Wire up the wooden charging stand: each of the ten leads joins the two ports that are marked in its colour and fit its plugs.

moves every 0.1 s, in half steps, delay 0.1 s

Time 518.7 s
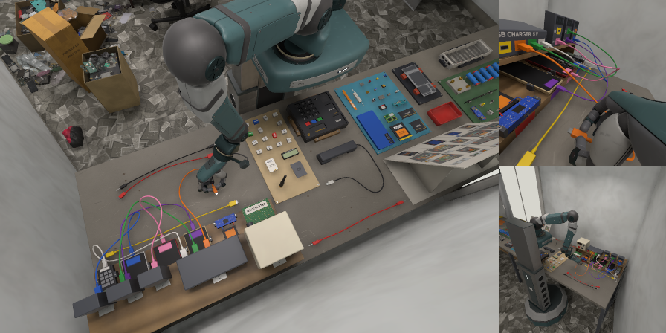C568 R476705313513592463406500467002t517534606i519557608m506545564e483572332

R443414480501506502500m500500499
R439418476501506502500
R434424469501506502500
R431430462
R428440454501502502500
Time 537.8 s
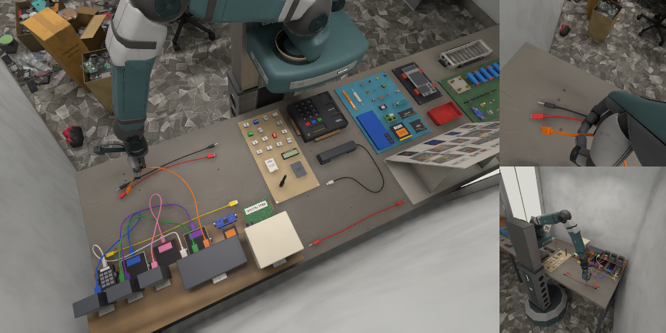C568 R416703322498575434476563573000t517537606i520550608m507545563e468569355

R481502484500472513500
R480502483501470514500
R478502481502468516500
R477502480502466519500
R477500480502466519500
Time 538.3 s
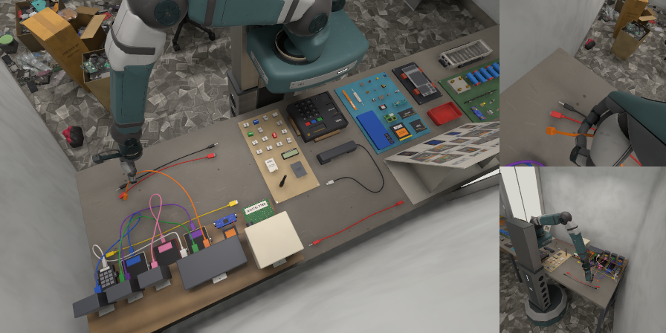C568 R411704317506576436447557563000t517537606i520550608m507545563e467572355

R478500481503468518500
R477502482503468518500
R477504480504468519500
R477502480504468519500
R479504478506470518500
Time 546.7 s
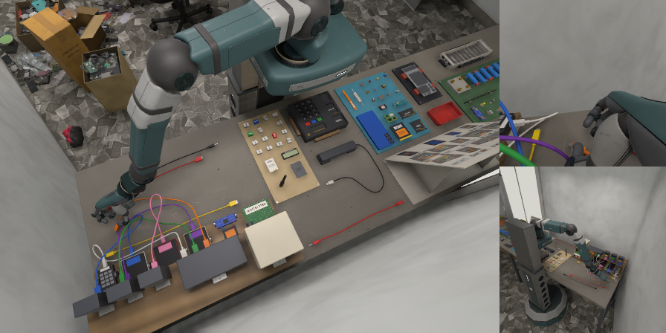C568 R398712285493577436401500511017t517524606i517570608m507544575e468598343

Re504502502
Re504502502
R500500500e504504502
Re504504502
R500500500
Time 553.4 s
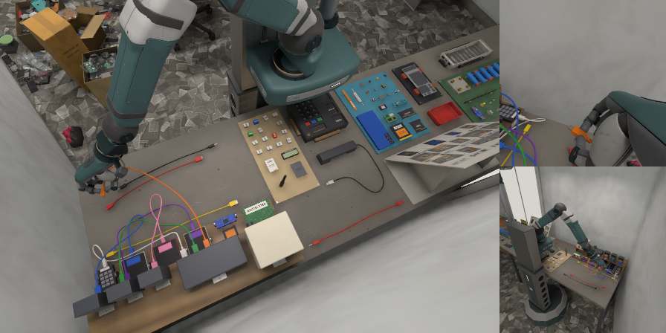C568 R406670296502594467402496482001t518535606i519556608m507545562e485560355

R490490397501486502500t501513493i503488493
R488506394500486503500t501515491i503486491m500499501
R488516394500486503500t502517490i504484490
R489522398500488503500t502519488i504482488
R492536403500488503500t503521486i505481486
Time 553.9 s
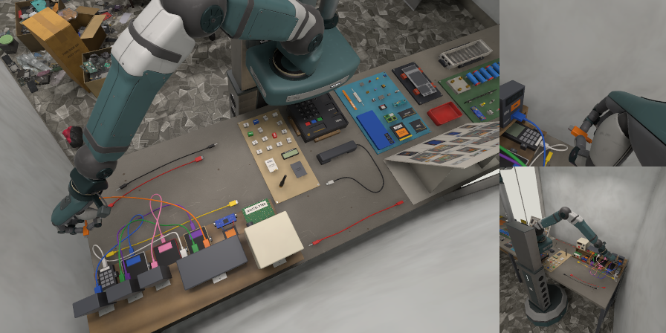C568 R403670268506595469405495469001t518535606i519556608m507545562e482574342

R494550409500490503500t503522485i505480485
R500560420497490502500
R506562428497492502500
R512550439498492501500
R513534450498492501500
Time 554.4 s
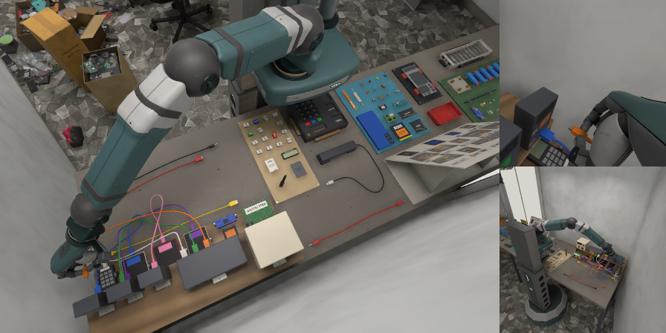C568 R403684246507595469409494460000t518535606i519556608m507545562e480597332

R508516471t502520487i504481486
R503504490t501517490i503484489m500501499
R502500499t501513493i503488492m500501498
Rt501510494i502490494m500501499
hold
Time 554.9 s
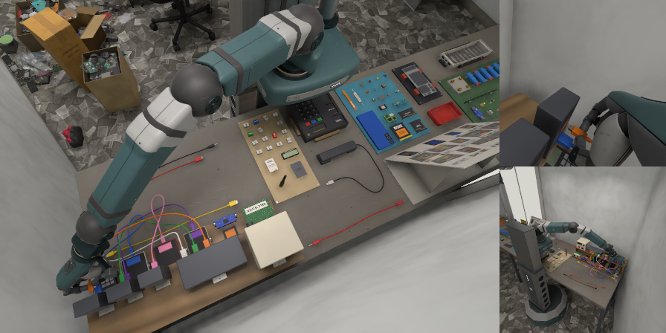C568 R405687241508595469410493457001t518535606i518556608m507546561e480601330

Rm500499501
hold
hold
R499502498499504496500
R500502497498508491500
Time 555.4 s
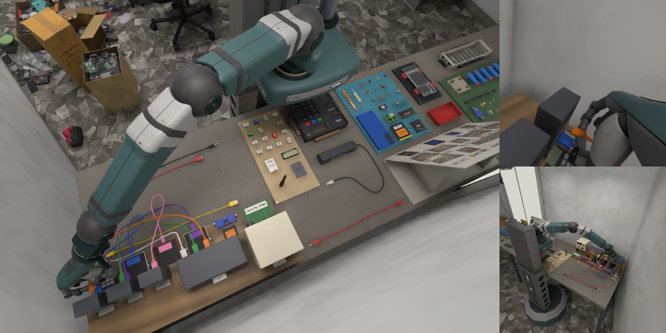C568 R405687241508595469410493458001t518534606i522556608m507545562e480602330

R500504497498508491500
R500502497498508491500
R502504499498508491500
R499502498498506494500
hold
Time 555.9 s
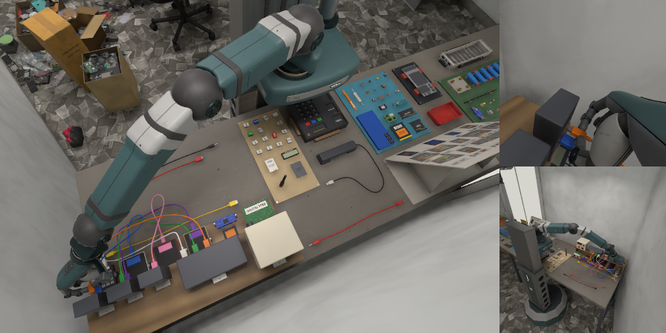C568 R405688240513593466406501465001t518534606i522556608m507545562e480604329

R500498500
hold
hold
R500500497
hold
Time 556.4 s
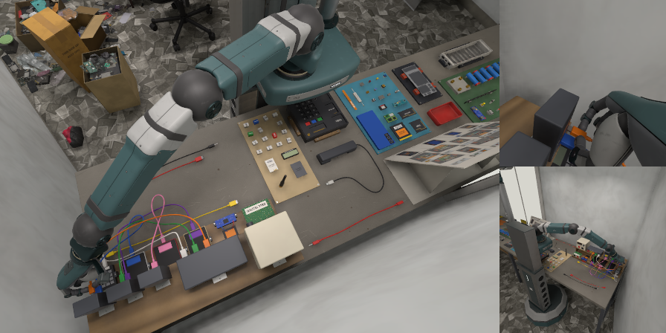C568 R405687240513593466406501466001t518534606i522556608m507545562e480604329

R502500496
R502498496t503511494m500500501
R502498496
R502500496t504513493i500488493
R502500496t504516491i500486491
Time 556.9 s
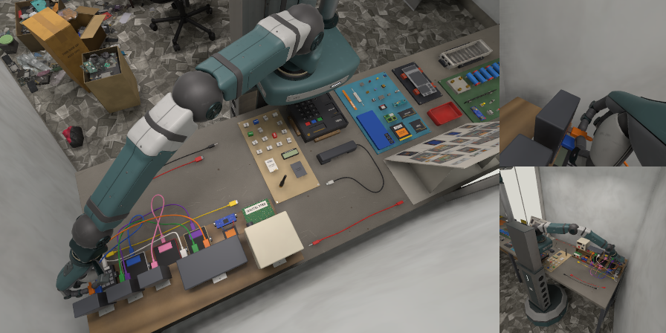C568 R405687239513593466406501465001t518534606i521556608m507545563e480605329

Rt504518489i502484489
Rt503520488i504483489
Rt503522486i504481487
Rt503523485i504481486
R500500500
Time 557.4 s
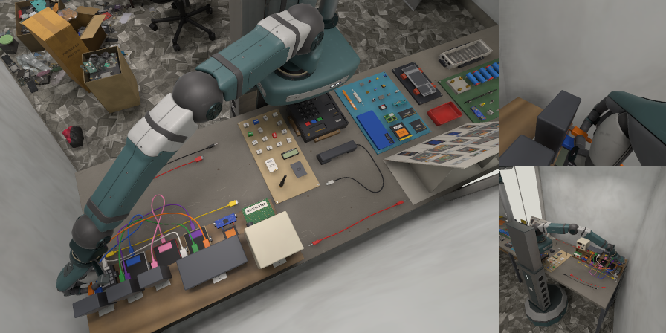C568 R405687239514593466406501465001t519535606i519556608m507545563e480605329

R500500503
R500498503501496504500
R500496503504490509500t503521487i504481487
R501496502t502517490i503484490m500501499
Rt502513493i502488493m500501498
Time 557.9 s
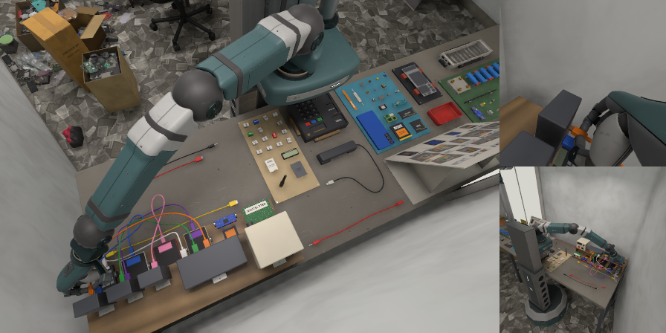C568 R405687240511594468408498461000t519535606i519556608m507545563e480603329

R503500500t502510494i502491494
Rm500499500
Ri501490494m500499501
hold
hold
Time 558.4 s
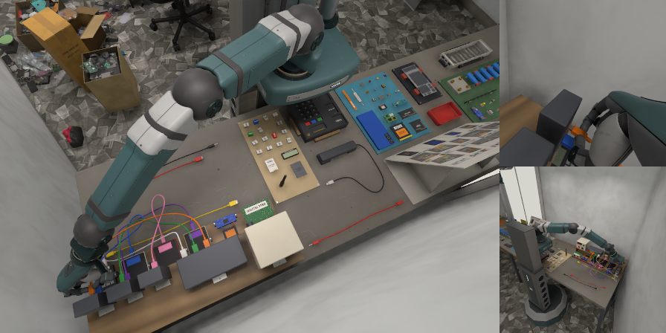C568 R405687240511594468408498461001t519535606i520556608m507545562e480603329

hold
hold
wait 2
R502500499
R502502496
R504502495500498500500t501512494i500489494
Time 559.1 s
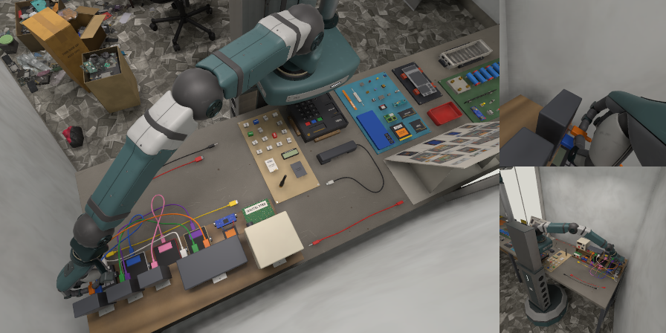C568 R405687240511594468408498461001t519534606i521556608m507545562e480603329

R504500495t502514492i501487492
Rt502516491i501485491
R502500496t503518489i503484489
Rt504520488i504482488
Rt504522487i504480486
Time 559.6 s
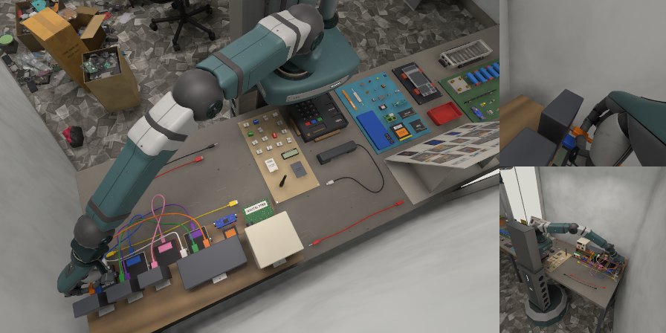C568 R406687239512594468408498461000t518535605i519556607m507545562e480604329

Rt504521487
hold
R499498498
R498498501500500500500
hold
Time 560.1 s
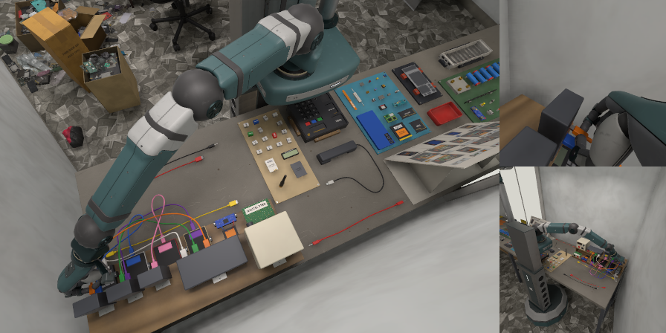C568 R406687239511594468408498461000t518536605i519556608m507545562e480603329

R497500502
R497502502
R497502502t503519489i504481487
R498502501500500500500t502515492i503484490
Rt502511495i502488493m500501499
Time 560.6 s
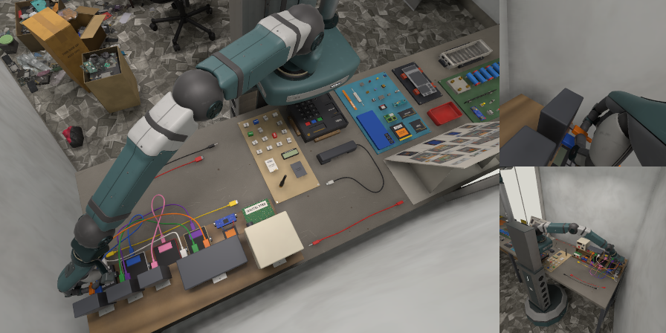C568 R405687240511594468408498461000t519536605i519556608m507545562e480604329

Rt501509496i502490494
hold
Rm500500501
hold
hold
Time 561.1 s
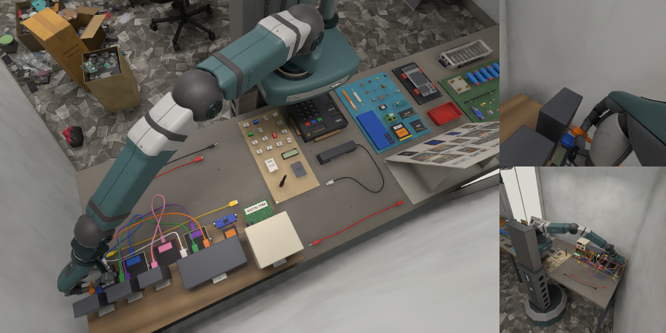C568 R405688240511594468408498461001t519535606i519556608m507546562e480604329

hold
R503498500
R503498498
hold
R502500496
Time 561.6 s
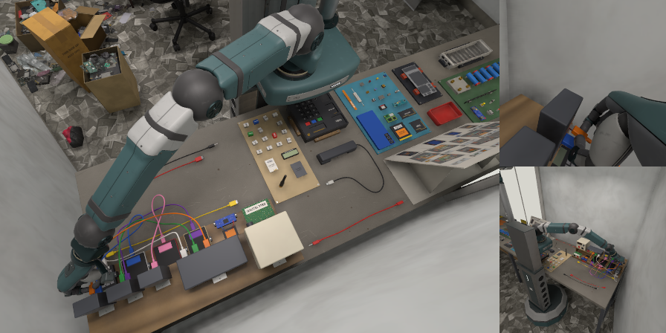C568 R406687240511594468408498461001t519535606i519556608m507546562e480604329

R502500496
R502500496t501511494i502489493
Rt502513493i503487492
Rt502515491i503485490
Rt503517490i504483488
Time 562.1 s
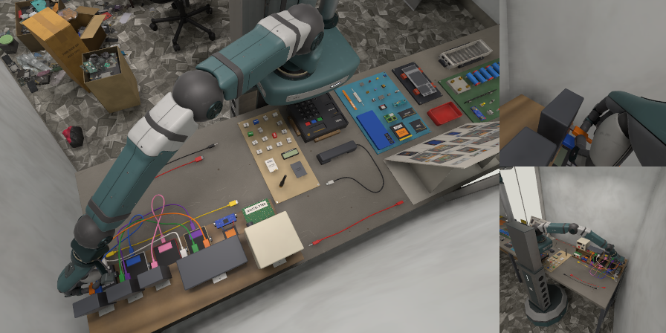C568 R406687239512594468408498461001t518535605i519556608m507546562e480604329

Rt503520488i504481486
R500498500501498502500t504521487i505480485
R498498501502496503500
R498498504504494505500
R498500504504494505500
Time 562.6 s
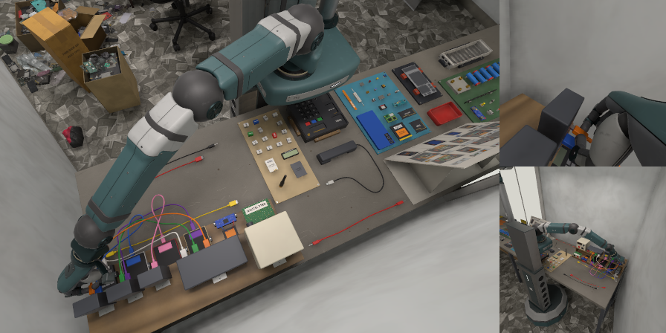C568 R406687239510595470409497459000t519536605i519556608m507546562e480604329

R498500504504494505500t502519489i504481486
R498500501505494504500t501515492i503484490m500500499
Rt501511495i503488493
Rt501508496i502490494
R500500500
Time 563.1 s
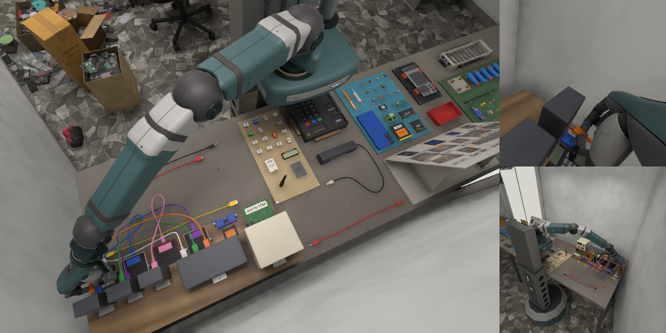C568 R405687240509596473411496455001t519535606i519556608m507546561e480604329

Rt501509496m500500501
hold
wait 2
R502500499
hold
R502500496
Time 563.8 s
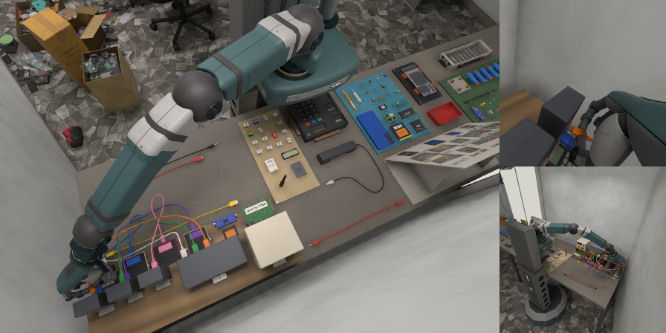C568 R405688240509596473411496455001t518535606i522556608m507546562e480604329

R502500496
R502500496
R504500495
Rt503512494i499488492
Rt504514492i500486490
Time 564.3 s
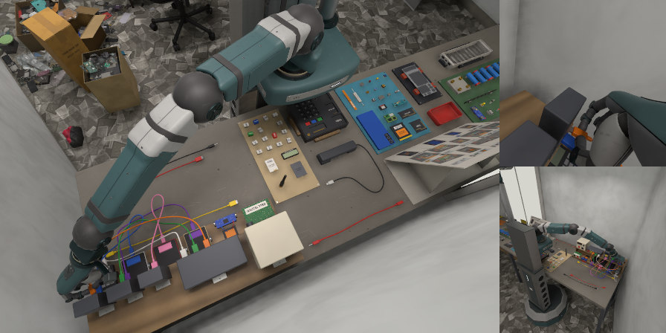C568 R405688239510596473411496455001t517535606i522556608m507546562e480605329

Rt504516491i500484489
Rt505518490i501482487
Rt505520489i503481486
Rt505521488i504480486
Ri504481486
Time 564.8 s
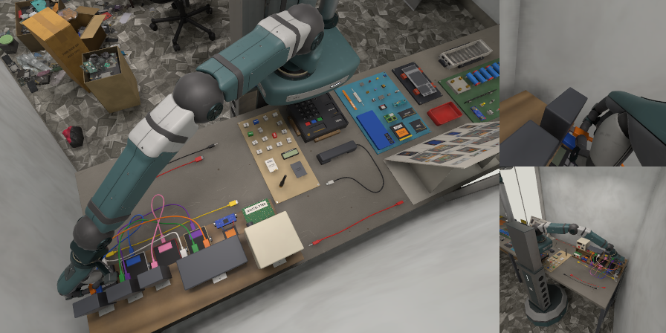C568 R406688239510596473411496455000t517536605i519556607m507546562e480605329

R498500501
R497500500
R496500498
R493500498
R493500498
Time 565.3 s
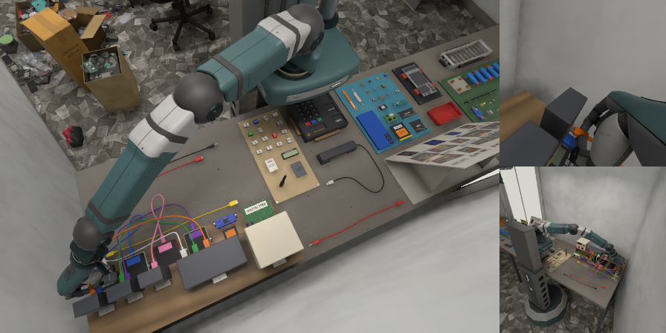C568 R405688239510596473411496455000t517536605i519556607m507546562e480606329

hold
Rt505519490i504483488
R499498498t505521488i504481486
hold
hold
